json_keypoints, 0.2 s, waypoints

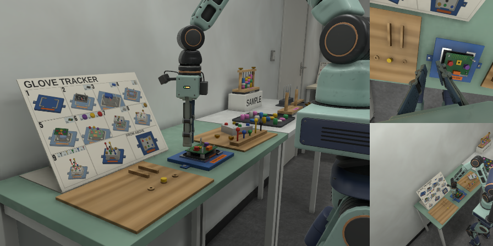R 418 78 911, 1 0 -100, 41 -91 1, 28. Base. Camera -53 812 1147, 54 -82 -22, -83 -55 1
{"arm": {"points": [416.0, 78.4, 1031.1, 407.8, 100.1, 910.9, 427.4, 56.3, 911.3]}, "base": [0.0, 0.0, 0.000]}

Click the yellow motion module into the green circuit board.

{"arm": {"points": [408.8, 138.2, 1029.1, 397.4, 159.5, 909.1, 422.2, 118.4, 909.1]}, "base": [0.0, -0.1, 0.000]}
